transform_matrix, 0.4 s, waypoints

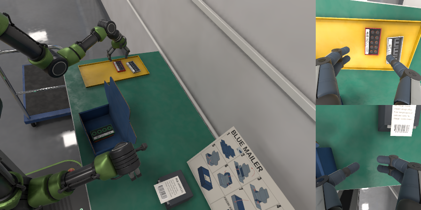R 411 -232 136, 25 -13 -96, 1 -99 13, 36, tips 0 -27 129, 12 26 131, -12 26 131. L 614 474 103, 0 9 -100, 100 -7 -1, 85, tips 0 52 146, 12 -51 147, -12 -51 147. Base. Camera 251 -494 913, 40 50 -76, 88 -45 16
right matrix: 0.969 0.011 0.247 0.411 0.044 -0.991 -0.128 -0.232 0.243 0.135 -0.961 0.136; gripper: 0.036; thumb: 0.000 -0.027 0.129; index: 0.012 0.026 0.131; middle: -0.012 0.026 0.131
left matrix: 0.076 0.997 -0.005 0.614 0.993 -0.075 0.087 0.474 0.086 -0.011 -0.996 0.103; gripper: 0.085; thumb: 0.000 0.052 0.146; index: 0.012 -0.051 0.147; middle: -0.012 -0.051 0.147
base: 0.000 0.000 0.000

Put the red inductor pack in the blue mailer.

right matrix: 0.969 0.011 0.247 0.411 0.044 -0.991 -0.127 -0.232 0.244 0.134 -0.961 0.136; thumb: 0.000 -0.028 0.129
left matrix: -0.016 1.000 -0.003 0.630 0.995 0.016 0.101 0.474 0.101 -0.001 -0.995 0.074; gripper: 0.086
base: -0.001 0.000 0.000
